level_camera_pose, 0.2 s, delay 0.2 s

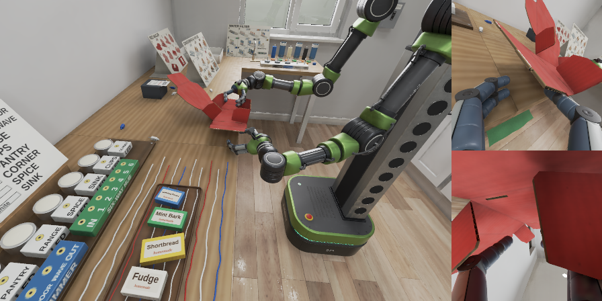R 49 436 968, -37 24 -90, 92 1 -38, 45, tips 0 -31 145, 12 31 147, -12 30 146. L 61 459 670, -65 27 71, 62 -36 70, 55, tips 0 37 145, 12 -35 147, -12 -35 147. Base. Camera 506, 2 62 79, 100 -4 0
R512609492463524410592501462045t500500500i500500500m500500500 L515615418435527571562464570055t500500500i500500500m500500500 B500500500

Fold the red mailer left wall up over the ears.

Ri500500499 L518616418432527568559464573055t500500501i500499500m500499500
